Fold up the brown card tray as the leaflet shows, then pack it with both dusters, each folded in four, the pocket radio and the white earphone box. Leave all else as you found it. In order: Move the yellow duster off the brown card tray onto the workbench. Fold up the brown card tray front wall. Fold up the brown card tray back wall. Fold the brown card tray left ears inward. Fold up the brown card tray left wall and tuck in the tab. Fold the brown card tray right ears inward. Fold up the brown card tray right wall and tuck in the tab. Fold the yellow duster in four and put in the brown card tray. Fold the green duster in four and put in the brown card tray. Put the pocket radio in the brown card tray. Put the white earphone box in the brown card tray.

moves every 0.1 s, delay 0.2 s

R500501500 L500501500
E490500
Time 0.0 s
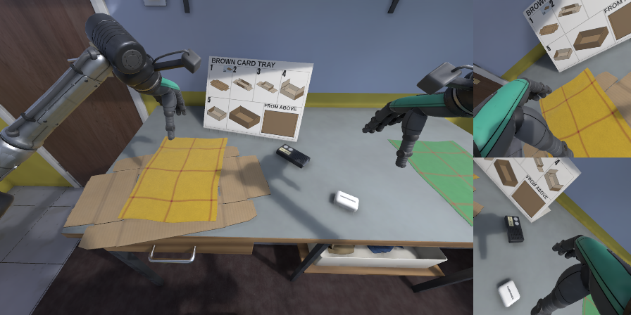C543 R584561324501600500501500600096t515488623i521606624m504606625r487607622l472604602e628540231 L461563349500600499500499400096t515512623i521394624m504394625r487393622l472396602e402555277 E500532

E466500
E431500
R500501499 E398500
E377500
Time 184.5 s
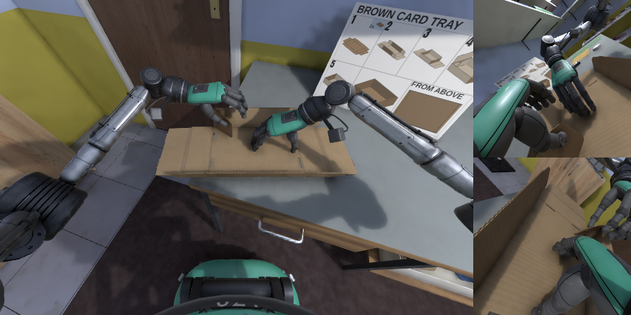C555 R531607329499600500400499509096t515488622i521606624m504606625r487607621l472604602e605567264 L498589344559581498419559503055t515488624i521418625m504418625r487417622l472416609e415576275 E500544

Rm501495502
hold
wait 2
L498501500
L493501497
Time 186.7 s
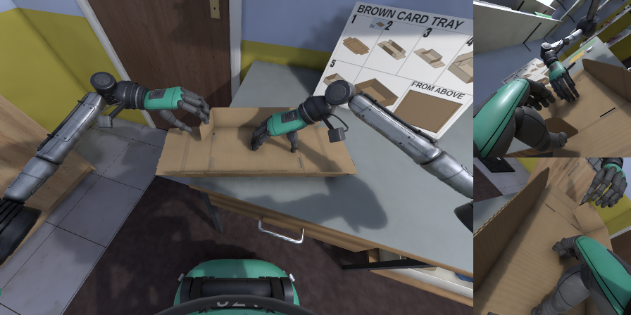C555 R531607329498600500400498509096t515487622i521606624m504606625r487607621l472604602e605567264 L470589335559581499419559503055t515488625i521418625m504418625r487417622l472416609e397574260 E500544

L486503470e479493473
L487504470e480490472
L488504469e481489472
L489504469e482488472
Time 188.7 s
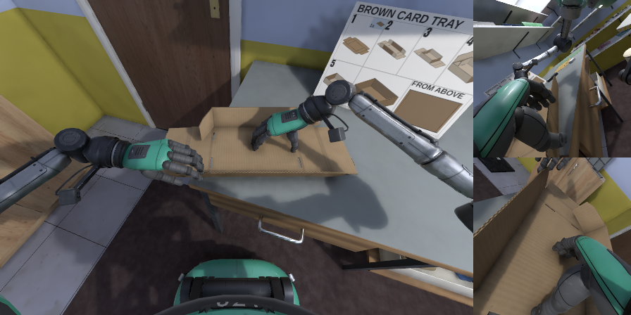C555 R531607329498600501400498509096t515488622i521606624m504606626r487607621l472604602e605567264 L472594297558581498419558503055t515488625i521418625m504418625r487417622l472416609e381567232 E500544

L500502501
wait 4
Rm500501500
hold
hold
L500501501
Rt499504501 L499501503
Rm499501499 L498500507
L497499510
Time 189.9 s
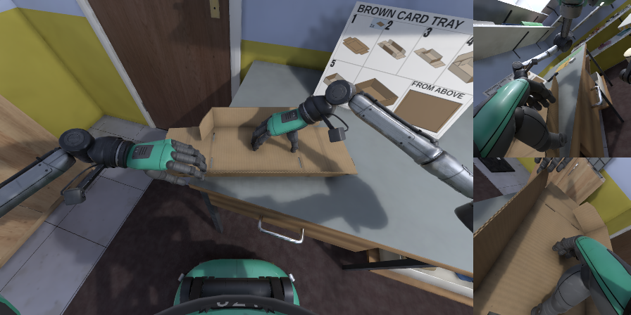C555 R531607329498600501400498509096t515488622i521606624m504606625r487607621l472604602e605567264 L472594297559581498419559503055t515488625i521418625m504418625r487417622l472416609e381567232 E500544

L498498513
Rt500505501m500501500 L498497515
L499496516
L501495516t500500499
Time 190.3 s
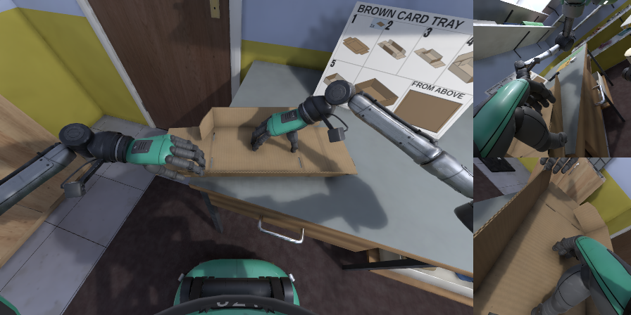C555 R531607329499600500400499509096t515488622i521606624m504606625r487607621l472604602e605567264 L471593302559581498419559503055t515488625i521418625m504418625r487417622l472416609e383569236 E500544

L503495516
Rm500500501 L504495517
L506496516
L507496515t499500500
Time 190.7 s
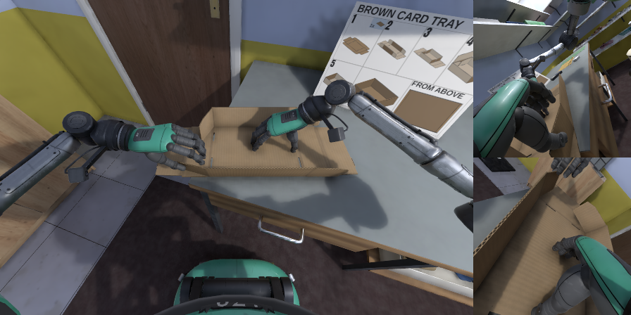C555 R531607329499600500400499509096t515488622i521606624m504607625r487607621l472604602e605567264 L472590308559581498419559503055t516489624i521418625m504418625r487417622l472416609e386571241 E500544

Rt500504501 L509496514
L511496514t499499500
L512497513
Rm501501501 L513498511e507501513
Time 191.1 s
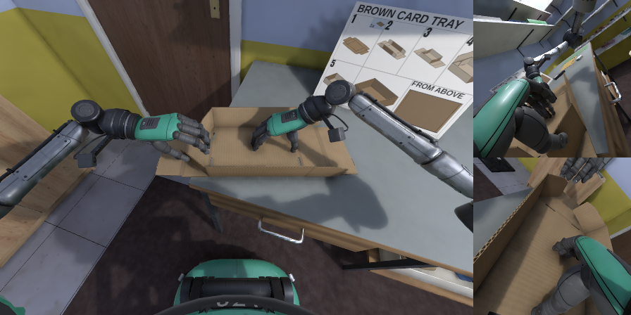C555 R531607329499600500400498509096t515488622i521606624m504606625r487607621l472604602e605567264 L475588314559581498419559503056t516490624i521418625m504418625r487417622l472416609e390574247 E500544

L514498509t498498500
L515498508
Rt500505501m500501500 L516499507t498497500
L516499506
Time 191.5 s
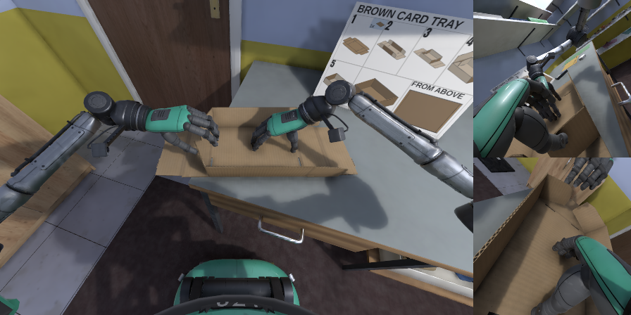C555 R531607329498600501400498509096t515488622i521606624m504606626r487607621l472604602e605567264 L481587318559581498419559503056t515489624i521418625m504418625r487417622l472416609e393575253 E500544

L516500504
L517501502
L517502500t500498500
L517502498
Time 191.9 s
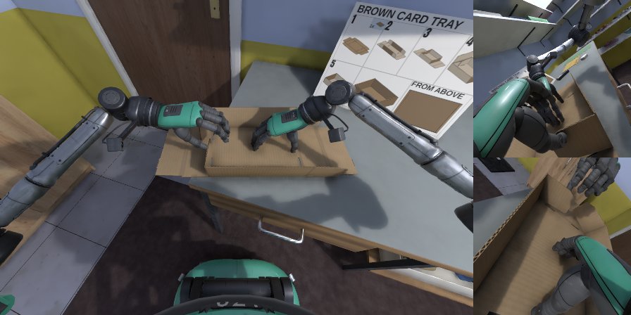C555 R531607329498600501400498509096t515488622i521606624m504606626r487607621l472604602e605567264 L487586320559581498419559503055t514488624i521418625m504418625r487417622l472416609e397576256 E500544

Rt500504501 L515502497
L514503497t501499501
Rm500501500 L511503497
L509503497
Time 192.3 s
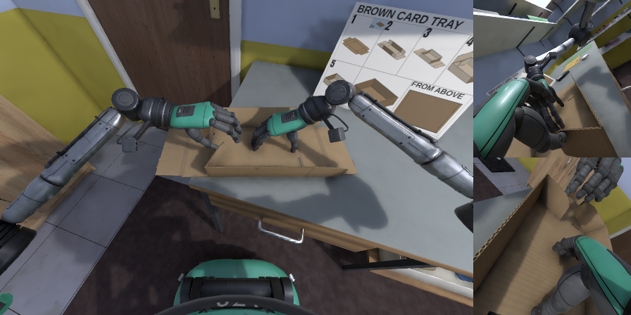C555 R531607329498600501400498509096t515488622i521606624m504606626r487607621l472604602e605567264 L494586319558581498419559503054t514487624i521418625m504418625r487417622l472416609e399578258 E500544

L508503496
L507504497
L504503498t501500499
hold
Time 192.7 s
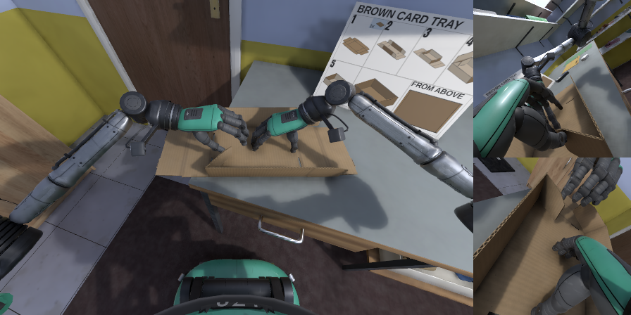C555 R531607329498600501400498509096t515488622i521606624m504606625r487607621l472604602e605567264 L498587317559581498419559503054t515487625i521418625m504418625r487417622l472416609e400579258 E500544

hold
hold
hold
hold
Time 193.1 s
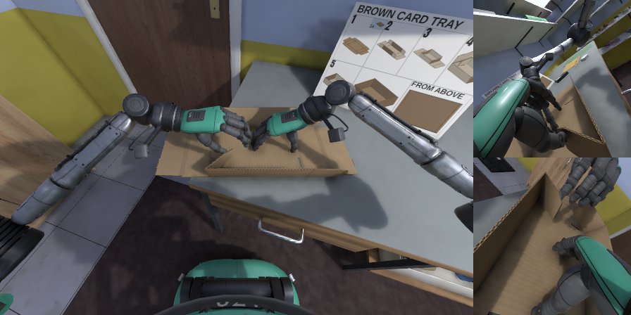C555 R531607329498600501400498509096t515488622i521606624m504606625r487607621l472604602e605567264 L498587316559581498419559503054t515488624i521418625m504418625r487417622l472416609e400579258 E500544

Rm500501500 Lt501500500
hold
Lt501501500
Rm500501500 Lt500501500
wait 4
Lt500500501
Rm500501500
hold
hold
hold
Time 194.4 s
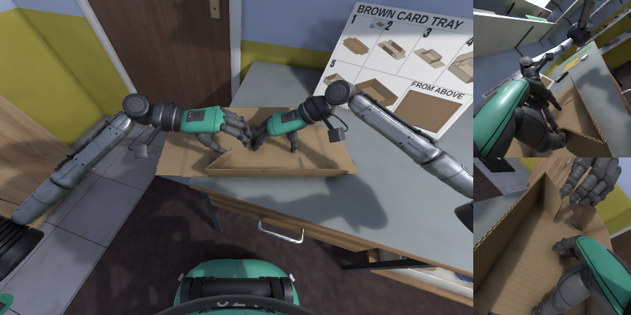C555 R531607329499600500400499509096t515488622i521606624m504606625r487607621l472604602e605567264 L498587316559581498419559503055t515489625i521418625m504418625r487417622l472416609e400579258 E500544

hold
Lt500499499
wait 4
L498501502
L493500504
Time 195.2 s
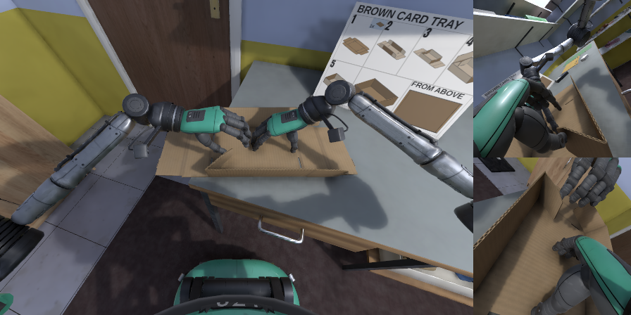C555 R531607329499600500400499509096t515488622i521606624m504606625r487607621l472604602e605567264 L498587316559581498419559503055t515488624i521418625m504418625r487417622l472416609e400579258 E500544

L487499507
L484500507e492494499
L482500506
L480500504
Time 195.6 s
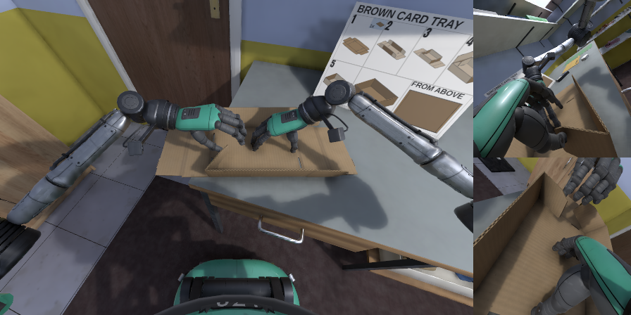C555 R531607329499600500400499509096t515488622i521606624m504606625r487607621l472604602e605567264 L494586318559581498419559503055t515488624i521418625m504418625r487417622l472416609e399578257 E500544

L479500502
L479502500
L479504498
L479505495
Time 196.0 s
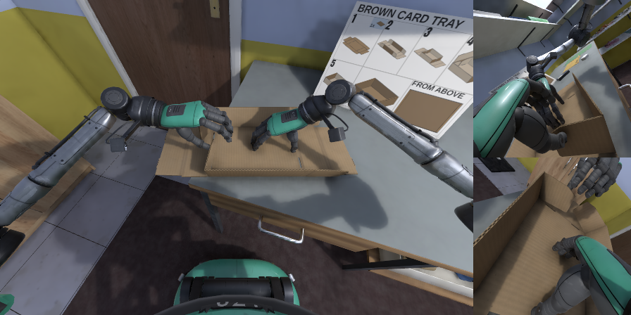C555 R531607329499600500400499509096t515488622i521606624m504606625r487607621l472604602e605567264 L486586319559581498419559503055t515488624i521418625m504418625r487417622l472416609e395576255 E500544

L479505493500500500500t500502500i500498500m500498500r500499500l500498500
L475504496500499499500
L472505501500498499500i500498500m500498500r500498500l501498500
L469505506499497499500t500502500i500498500m500498500r500497500l501498500e490491490
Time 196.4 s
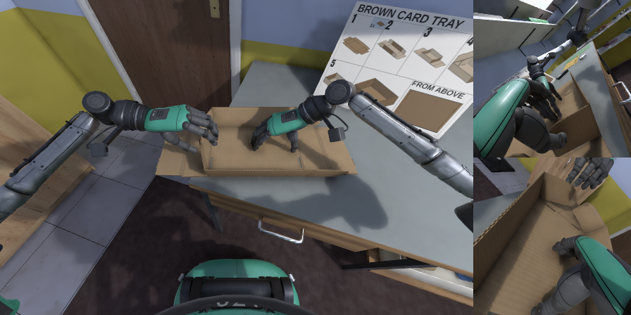C555 R531607329499600500400499509096t515488622i521606624m504606625r487607621l472604602e605567264 L476587317559581499420559502057t515489624i521417625m504417625r487417622l472414609e390574249 E500544

L467504509499497499500t500502500i500498500m500498500e491491492
L466504510500497498500t500503500i500497500m500497500r500497500l500498500e493493493
L466506510500497498500i500498500m500498500r500499500e494495494
L467509509500497498500t500505500i500496500m500496500r500496500l500496499
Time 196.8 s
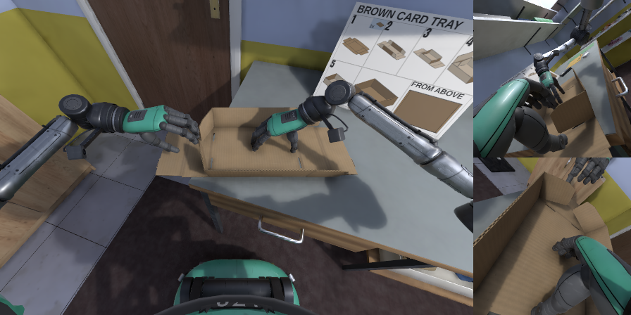C555 R531607329499600500400499509096t515488622i521606624m504606625r487607621l472604602e605567264 L463588320561579501421561499062t515491624i521415625m504415625r487414622l473412609e387571245 E500544

L467513509500496498500t500502500i500498500m500498500r500498500l500499500
L468516508500496497500t500505500i500495500m500495500r500495500l500495498
L468517508500497497500t500502500i500498500m500498500r500498500l500499499
L469517508500497497500t500506500i500494500m500494500r500494500l500495498
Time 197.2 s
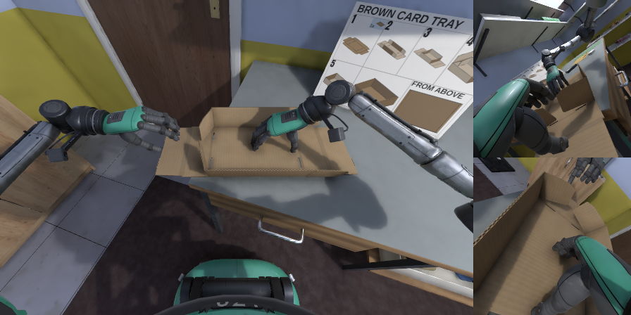C555 R531607329499600500400499509096t515488622i521606624m504606625r487607621l472604602e605567264 L449592323564577505423564495069t515495624i521411625m504411625r487411622l472409609e386571242 E500544

Rt501504501 L470517507500496498500t500502500i500499500m500498500r500499500l500499500
L474518505500496498500t500506500i500494500m500494500r500494500l500495498
Rm499501500 L477519502500496497500t501502500i500498500m500498500r500498500l500499500
L480520501500496497500t501507500i500493500m500493500r500493500l500495498e500502497
